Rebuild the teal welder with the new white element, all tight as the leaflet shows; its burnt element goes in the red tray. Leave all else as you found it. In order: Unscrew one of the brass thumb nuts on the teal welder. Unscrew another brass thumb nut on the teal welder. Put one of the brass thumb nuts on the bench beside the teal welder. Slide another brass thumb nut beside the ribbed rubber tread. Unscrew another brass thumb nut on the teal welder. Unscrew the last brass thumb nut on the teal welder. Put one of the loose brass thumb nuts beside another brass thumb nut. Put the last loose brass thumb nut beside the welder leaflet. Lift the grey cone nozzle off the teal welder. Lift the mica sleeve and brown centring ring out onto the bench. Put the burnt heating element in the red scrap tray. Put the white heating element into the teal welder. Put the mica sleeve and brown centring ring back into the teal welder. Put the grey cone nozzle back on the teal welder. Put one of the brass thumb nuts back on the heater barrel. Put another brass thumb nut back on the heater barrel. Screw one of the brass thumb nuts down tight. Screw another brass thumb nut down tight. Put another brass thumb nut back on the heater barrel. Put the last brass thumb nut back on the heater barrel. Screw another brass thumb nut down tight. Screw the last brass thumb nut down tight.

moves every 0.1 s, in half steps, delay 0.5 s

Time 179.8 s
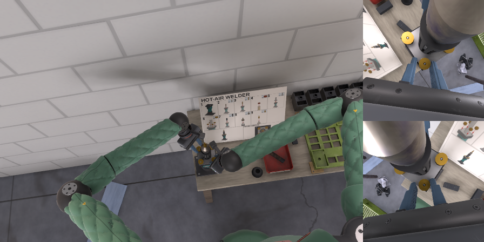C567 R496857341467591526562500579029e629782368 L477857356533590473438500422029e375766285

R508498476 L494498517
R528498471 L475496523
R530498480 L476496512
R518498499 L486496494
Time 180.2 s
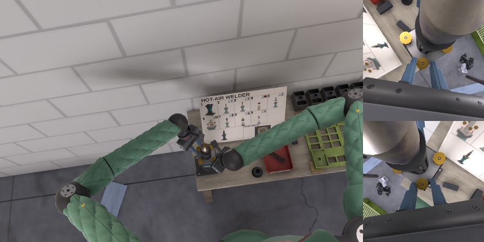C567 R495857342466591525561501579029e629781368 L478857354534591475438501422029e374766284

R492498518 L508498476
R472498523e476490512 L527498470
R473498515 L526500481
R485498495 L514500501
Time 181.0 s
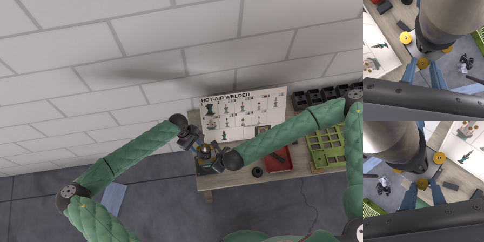C567 R495858342466591525561501579029e630782368 L478857354534591475438501422029e374767284

R492498518 L509496475
R472498523 L527498470
R471498516 L526502481
R483498497 L514502501
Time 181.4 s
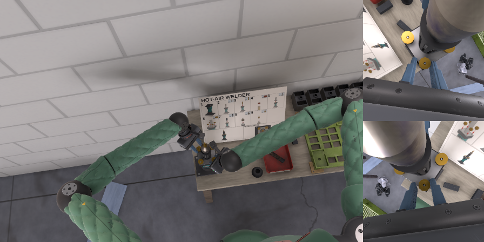C567 R495857341467591526562500579029e629782368 L477857356533591473438500422028e375766285

R508498476e497502500 L492498518
R528496471e516498496 L476496525
R530496480e523498495 L476494512
R521498497e519496496 L486494491
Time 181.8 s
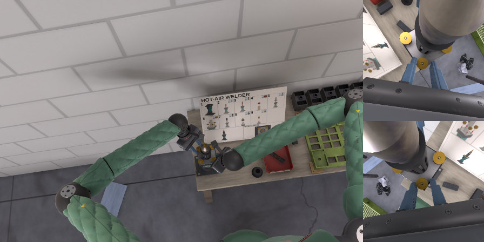C567 R495857342466591525561501579029e630782368 L478857354534591475438501422029e374767284

R497496514e498492504 L509496475
R475496523e478492509 L527498470
R474498525 L518502475
hold
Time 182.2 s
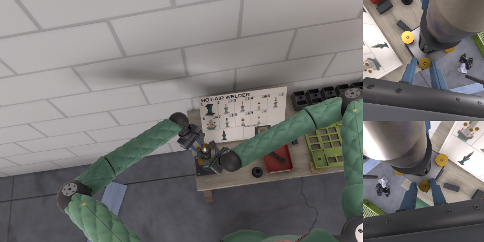C567 R495857341467591526562500579029e629782368 L477858356533590473438500422028e375767285

L499502493
hold
hold
R499498496 L504500499
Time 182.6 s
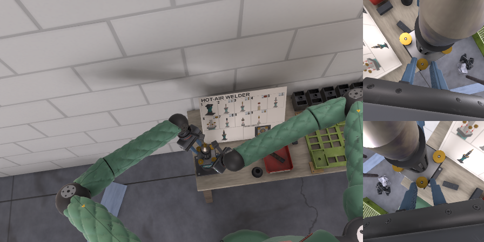C567 R496857342466591525561501579029e630781368 L478857354533591475438501422029e374767284

R495498488501502499503 L507500507
R505500485 L492498518e514502517
R520500487500498500500 L474498525e508496512
R519500488499484501500 L474496513
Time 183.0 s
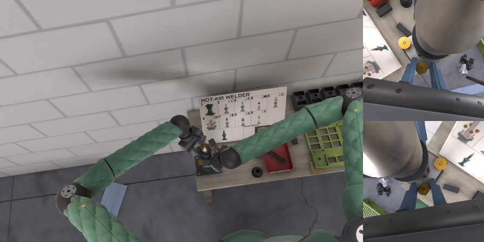C567 R493857343466591525561501579029e628781368 L479857353534591475438501422029e374767284

R510498496500468500500 L485496492
R501496499501462501500 L508498476
R501496499500462500500e511460512 L528498471
R503498497500462500500 L529502481
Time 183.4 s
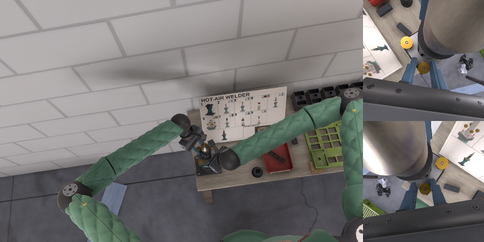C567 R493857342467591526562500578030e627782368 L479857355533591474438500422029e375767285

R500496497500464500481 L517502498
R500498497500476500500 L494498517
R500498500500494500500 L474496525
R500500497497514500500 L471496513
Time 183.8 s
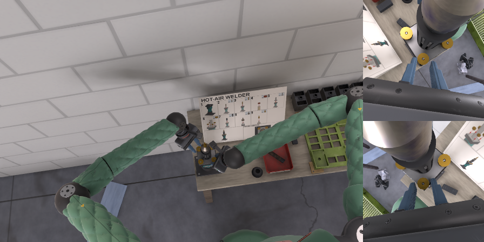C567 R496858341462591519546500589032e632778368 L476857355534591474438501422029e374766284

R499500496499530501500e490524495 L485496492e497498497
R500500497500538500500 L508498476e501500501
R500500497500540500500 L527498470e507506507
R500500497499542499500 L529500481e514512515
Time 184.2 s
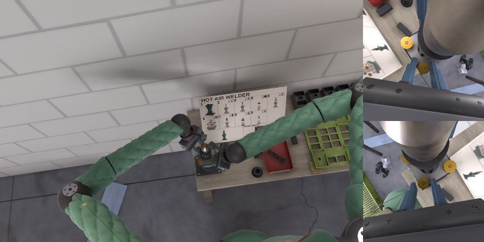C567 R496857341459591510523500597025e634771370 L479857354533591474438500422029e375767285

R500500497499542499500 L517500498499500501503e518506522
R500500497500542500500 L497500508e511508512
R500500497499542501500 L481498509500498500500e503508500
R500500497499542501500 L484498504500484500500e495504491
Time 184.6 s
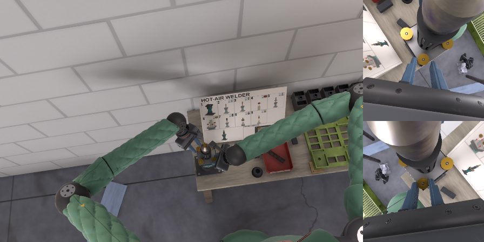C567 R496857341461590516540500592023e633775369 L476857355534591474438501422029e374766284

R500500497499544501500 L494496500500470500500
R499500499499544501500 L500498497500462500500
R499500499500540500500 L500498497500460500500
R500500497499528501500 L503496497500460500500
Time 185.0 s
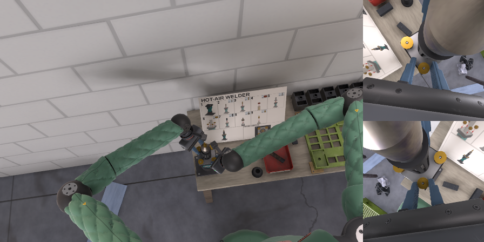C567 R496857341468591527564500577023e629782368 L479857354533591474438500421032e375767285

R500500497499512501500 L503496500500464500500e491504484
L501498499500478500500
hold
hold
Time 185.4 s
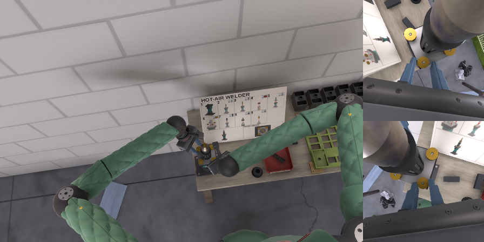C567 R495857341477591535583500555024e624789366 L477857355537591481453500411032e372767281

L503496500500500500481
hold
hold
hold
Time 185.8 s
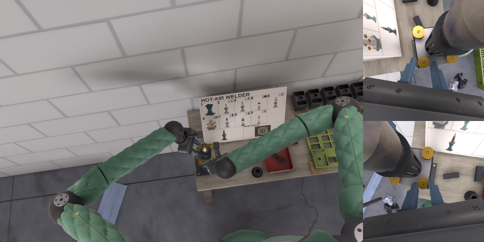C567 R495857341481591537589500546024e622792365 L477857355541591490476500403032e369767276

L502498496
hold
L502498496500504500500
L502498496500516500500
L502498496500532500500
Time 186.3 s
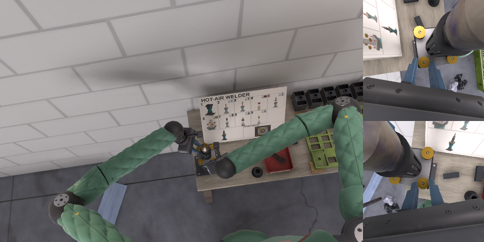C567 R495857341481591537589500546024e622792365 L477857355541591490477500403024e369767276

L503498497500540500500e521504532
L503498497501540501500
L502498496501540501500
L502498496500542500500e526502536
L502498496500542500500
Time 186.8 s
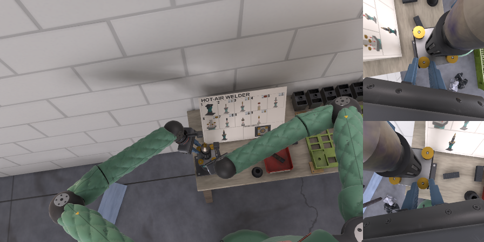C567 R495857341481591537589500545024e622792365 L477857355541591489473500404023e369767277

L502498496500542500500
L502498496500542500500
L502500496500540500500e528498536
L502500496503540500500
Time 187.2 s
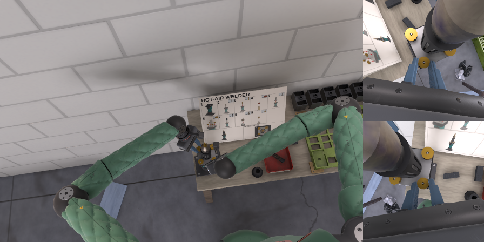C567 R495857341481591537589500545024e622792365 L477857355536591478447500415023e373767282

L500500497503538500500
L500500497500526500500
L500500497500512500500
hold
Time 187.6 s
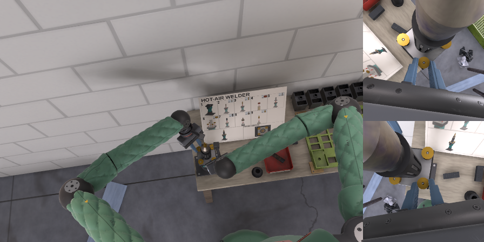C567 R495857341481591537589500545024e622793365 L477857355528590468425500434023e377767288

hold
R500500497500500500510 L500500497500504500510
R500500497500500500508 L500500497500502500509
hold
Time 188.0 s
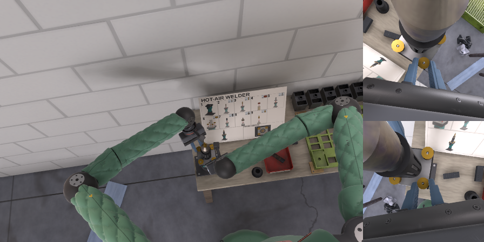C567 R495857341481591537589500545024e622792365 L477857355520591463412500453023e381765293

hold
hold
hold
R503496497500484500500e511480506 L501496499500484500500
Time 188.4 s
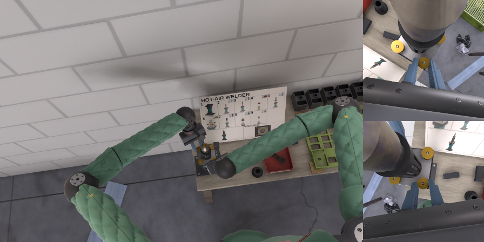C567 R495857341481591537589500545024e622792365 L477857355519590462411500455023e381765293

R504496499500452500500 L501496499500452500500
R503498500500430500500e546440514 L500496497500428500500
R501498499500422500500 L499498496500422500500
R501496499499422501500e535428517 L500498497501422499500e471508454
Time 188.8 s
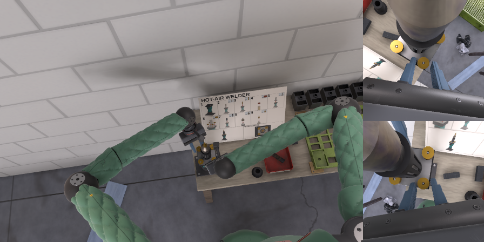C567 R495858341481591537589500545032e622793365 L477858355519591462411500455032e381765293

R501498501499420501500 L500498497501422499500
R501496501500440500481 L499496499500440500480
R503496500500470500500 L500498497500470500500
hold
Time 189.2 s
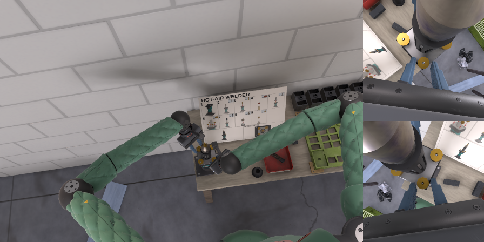C567 R496858341469591528567500574032e627785367 L477857355531591472434500425032e376767287

hold
hold
hold
R500500497500516500500 L502498496500518500500
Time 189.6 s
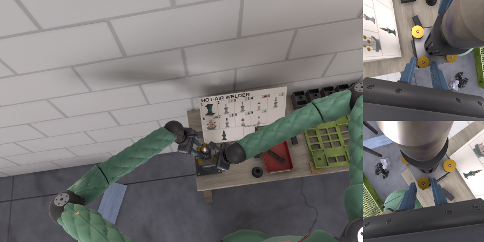C567 R496857341459591510524500597032e633772370 L477857355541591490476500403029e369767277

R502500496500548500500e486542491 L503498497500548500500e527502541
R502500496500572500500 L503498497500574500500
R500500497497580500500e465570486 L504498496501582501500
R499500496497582500500 L504498496501582501500
R497500497499582501500e450564487 L503500494501584501500e550496565
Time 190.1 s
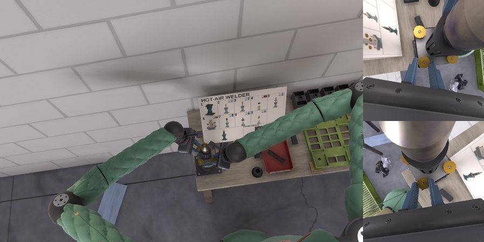C567 R496857341459591510523500597023e634771370 L477857355541591491477501403024e369767276

R499500499499562501500 L503500494500566500500
R499500499499536501500 L502498496500536500500
hold
hold
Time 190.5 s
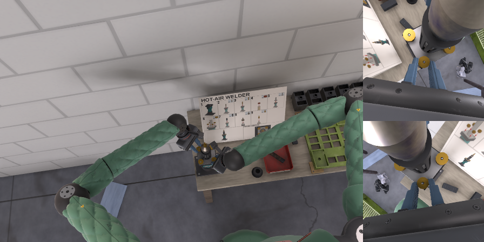C567 R496857341467591526561500579024e630782368 L477857355534591474439500421023e374767284

L500498497501500499510
L500498497501500499509
hold
hold
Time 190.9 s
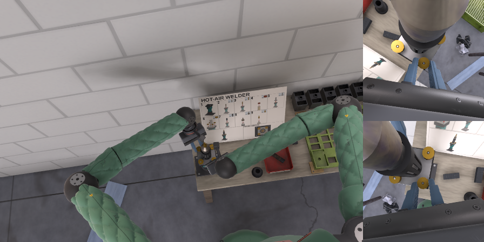C567 R495857341480591537588500547024e622792366 L477857355519591462411500455023e381765293

L500498500500496500500
L500498500500468500500
L500498497500438500500e476508468
L499498496500426500500
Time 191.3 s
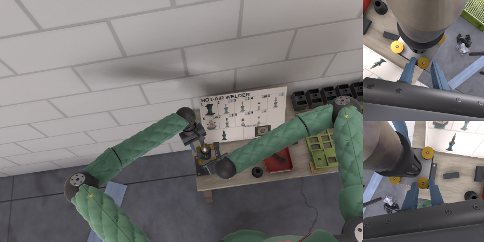C567 R495857341480591538589500546024e622792365 L477857355519591463411500455032e381765293

L499496496500422500500
L500496497500422500500
L500496497499428499480e476504462
L501496499500454497500
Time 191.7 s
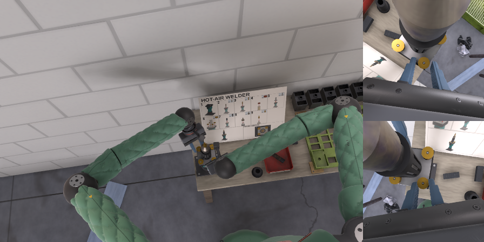C567 R495857341480591537589500546024e622792365 L477857355523591465416500446032e379766291

hold
hold
L503498497499506501500
L503498497500534503500
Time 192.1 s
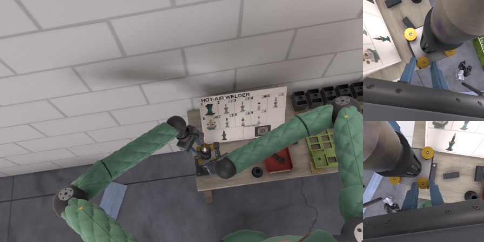C567 R495857341480591537589500546024e622792365 L477857355538591482458500409032e371767280

L503500497501564501500
L504500496500580500500
L504500496500582500500e546500564
L504500496501580501500
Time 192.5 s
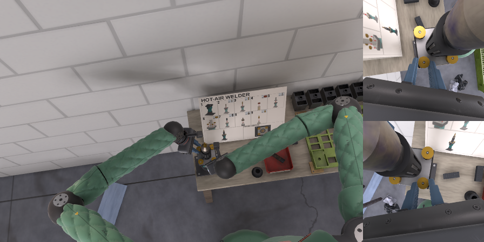C567 R495857341481591538589500545024e622792365 L477857355542590491477501403023e369766276

L502500496503578500500
L502500496503552500500
hold
hold
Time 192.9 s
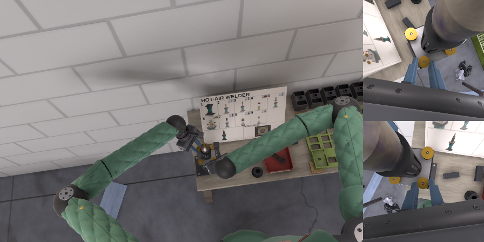C567 R495857341481591537589500545024e622792365 L477857355535590476444500417023e373767283

R500500497500500500510 L500500497500502500510
R500500497500500500509 L500500497500502500509
hold
hold
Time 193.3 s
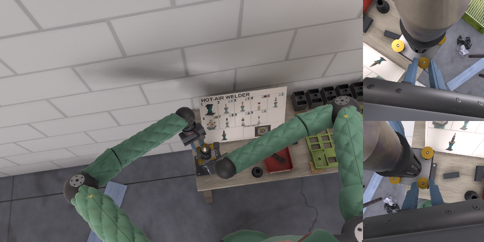C567 R495857341481591537589500545024e622792366 L477857355520591463411500454023e380766293

R503494497 L500492500e507498507
R512480489 L490478507e503490506
R523462487 L480462511500498500500e496486498
R540446499 L463446496500492500500e475478476
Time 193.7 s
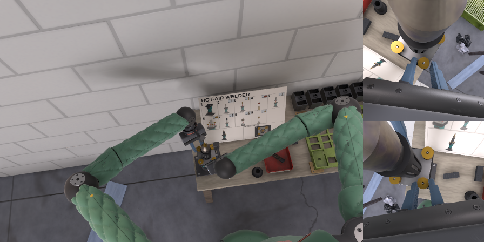C567 R495857341481591538589500545030e622792365 L477857355519591462410500455032e381766293

R552434515 L450434478500484500500e459466459
R563428529500492500500 L438426462500472500500e444468434
R568426538500482500513 L435426454500464500513e438470416
R569424545500470500500 L434424449500458500500e438466407
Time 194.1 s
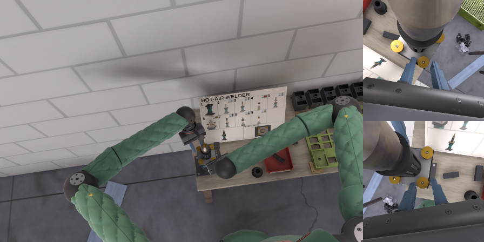C567 R496856340481591537589500545033e622792365 L476856356519591462410500456032e381764293

R569426545500458500530 L434426449499456499531e441466402
R569430545500454500500 L434430449499460499500e448472400
R568432546500460500524 L435432451499468499524e458472408
R557444535500474500500 L446444460499480501500
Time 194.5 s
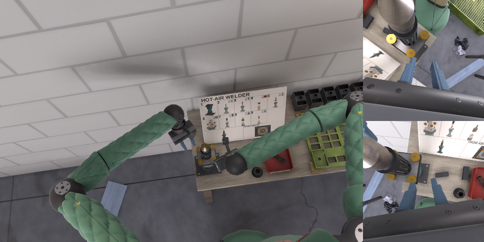C567 R506844343480591537588501547033e635782366 L466843353523591465416500445032e371757283

R543458523499486499500 L460456472499492501500
R522478512 L479476487
hold
hold
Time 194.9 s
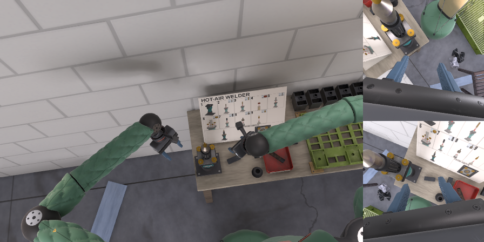C567 R521828352470591530572500570063e660763360 L451828342533591474437501422063e357749260

L501498499500500500500
hold
L503496494
R503496494
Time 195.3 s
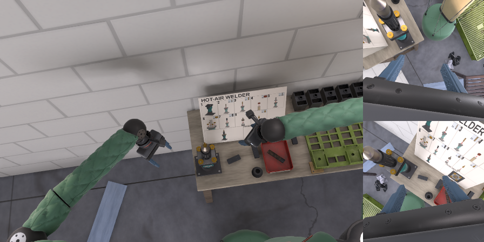C567 R531819358467591526562501579080e673754354 L442819336535591477445500417080e352744247

R502496493 L503496494
R503496494
hold
R501498499
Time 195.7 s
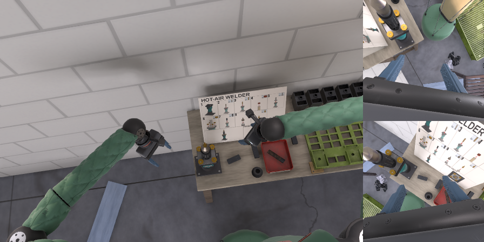C567 R530819358467591525562501579080e673754354 L442819336535591477445500417080e352744247

hold
hold
hold
hold
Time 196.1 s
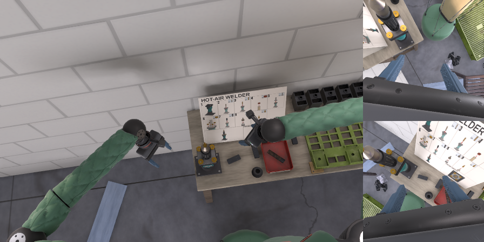C567 R531819357467591526562500579080e673754354 L442819336535591477445500417080e352744247

hold
hold
hold
hold
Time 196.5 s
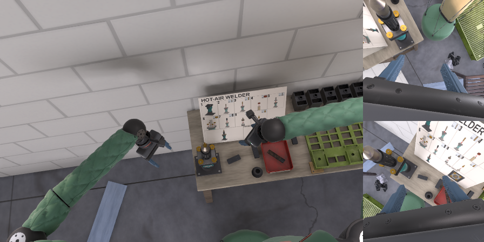C567 R531819358467591525562500579080e673754354 L442819336535591477445500417080e352744247

hold
hold
hold
hold
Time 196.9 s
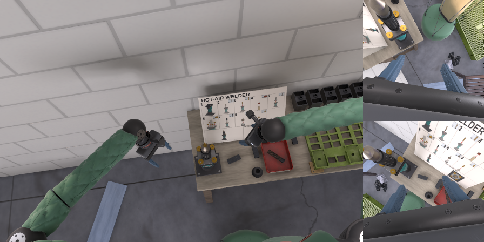C567 R531819357467591526562500579080e673754354 L442819336535591477445500417080e352744247

hold
hold
hold
hold
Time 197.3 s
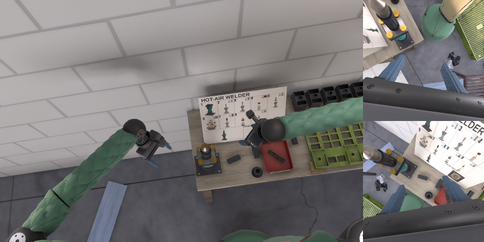C567 R531819357467591526562500579080e673754354 L442819336535591477445500417080e352744247

done
